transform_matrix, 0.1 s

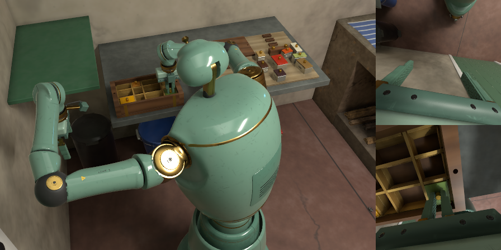R 490 -203 70, 0 0 -100, -57 -82 0, 12. L 455 348 228, 0 0 -100, -76 65 0, 110. Base. Camera -369 694 1124, 45 -53 -72, -77 -63 -2
right matrix: 0.818 -0.575 -0.001 0.490 -0.575 -0.818 0.001 -0.203 -0.002 0.000 -1.000 0.070; gripper: 0.012
left matrix: -0.646 -0.764 -0.003 0.455 -0.764 0.646 0.003 0.348 0.000 0.004 -1.000 0.228; gripper: 0.110
base: 0.000 0.000 0.000

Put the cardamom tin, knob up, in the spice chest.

right matrix: 0.818 -0.575 0.004 0.489 -0.575 -0.818 -0.005 -0.203 0.006 0.002 -1.000 0.068; gripper: 0.027
left matrix: -0.645 -0.764 -0.002 0.455 -0.764 0.645 0.003 0.348 -0.001 0.004 -1.000 0.228
